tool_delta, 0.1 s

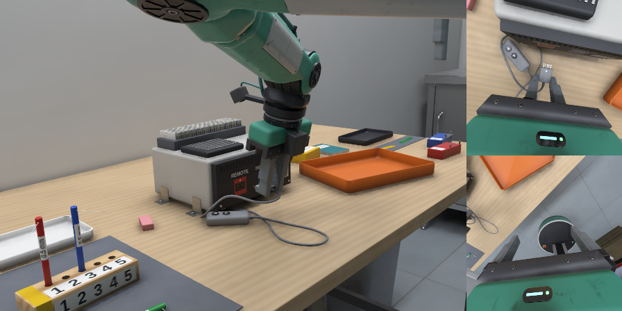R 401 28 771, 0 100 0, 98 0 20, 110. L 57 244 751, -16 97 17, 72 -1 70, 23. Camera 1103, -1 24 97, 100 4 0

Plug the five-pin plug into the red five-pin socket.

R500500500500500500500 L506497503500500500478
